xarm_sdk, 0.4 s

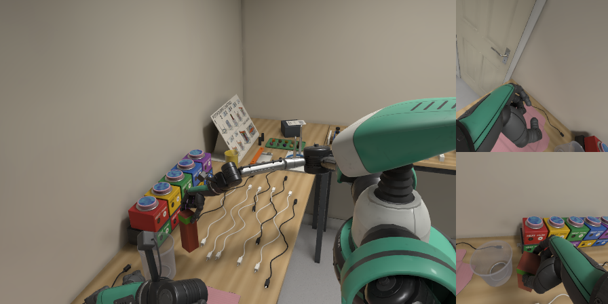R 582 -226 186, 29 40 -87, 83 -55 2, 23, tips 14 21 124, 15 74 125, 7 45 62, -10 43 56, -22 41 51. L 546 240 357, 50 -73 -46, -76 -63 18, 15, tips 18 -26 107, 17 -68 107, 6 -43 74, -10 -40 67, -21 -39 60. Base. Camera 177 689 895, 24 -87 -43, -97 -25 -4
right.set_servo_cartesian([582.1, -225.6, 186.0, 178.7, -29.6, 57.2])
right.set_gripper_position(206)
right.move_thumb(14.4, 21.4, 124.1)
right.move_index(15.2, 74.3, 125.2)
right.move_middle(6.7, 45.0, 62.3)
right.move_ring(-10.1, 43.0, 55.6)
right.move_little(-21.8, 41.4, 51.0)
left.set_servo_cartesian([546.4, 240.4, 357.2, 159.3, -60.4, -32.1])
left.set_gripper_position(132)
left.move_thumb(17.6, -25.8, 106.7)
left.move_index(17.3, -68.0, 107.4)
left.move_middle(6.1, -43.4, 74.5)
left.move_ring(-9.8, -40.0, 66.5)
left.move_little(-21.3, -39.0, 59.8)
base.move(0.0, 0.0, 0.0)

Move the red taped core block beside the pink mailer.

right.set_servo_cartesian([547.4, -159.9, 186.0, 178.9, -29.6, 57.0])
right.set_gripper_position(70)
right.move_thumb(16.9, 45.9, 117.3)
right.move_index(18.0, 50.3, 119.1)
right.move_middle(6.7, 45.1, 62.2)
right.move_ring(-10.4, 42.6, 55.6)
right.move_little(-21.3, 41.0, 51.8)
left.set_servo_cartesian([546.5, 240.5, 357.4, 159.3, -60.4, -32.1])
left.set_gripper_position(133)
left.move_thumb(17.6, -25.7, 106.7)
left.move_index(17.2, -68.2, 107.2)
left.move_middle(6.1, -42.8, 74.1)
left.move_ring(-9.8, -40.0, 66.8)
left.move_little(-21.2, -39.7, 59.4)
